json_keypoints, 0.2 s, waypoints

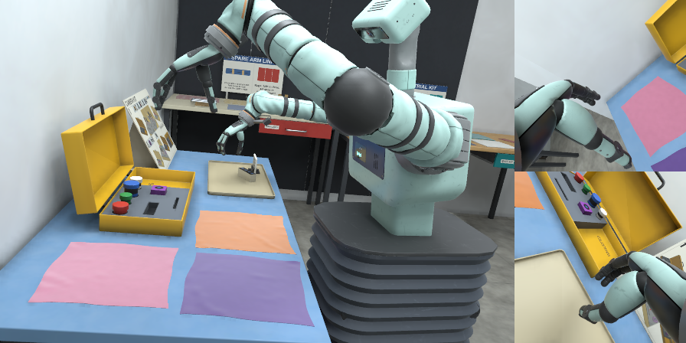R 368 -513 125, 0 -1 -100, 96 28 0, 43, tips 13 12 104, 18 68 105, 3 67 105. L 548 153 372, 0 0 -100, -100 0 0, 81, tips 13 10 103, 18 -89 104, 3 -90 105. Base. Camera 567 955 488, -19 -94 -28, -98 17 11
{"right": {"points": [367.9, -512.1, 245.0, 338.1, -522.0, 125.0, 398.5, -504.6, 125.0], "thumb": [12.6, 11.7, 104.4], "index": [17.7, 67.6, 105.0], "middle": [3.2, 66.9, 104.8]}, "left": {"points": [548.1, 152.7, 491.8, 497.5, 152.7, 372.0, 598.1, 152.7, 371.7], "thumb": [12.7, 10.3, 103.3], "index": [17.8, -89.0, 104.3], "middle": [3.4, -89.5, 105.3]}, "base": [0.0, 0.0, 0.000]}

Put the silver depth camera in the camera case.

{"right": {"points": [336.8, -545.2, 245.1, 306.5, -556.5, 125.4, 365.7, -536.0, 124.9], "thumb": [12.6, 11.6, 104.4], "middle": [3.2, 66.8, 104.8]}, "left": {"points": [548.0, 153.0, 491.8, 497.5, 152.9, 371.8, 598.1, 153.0, 371.7]}, "base": [0.0, 0.1, 0.000]}
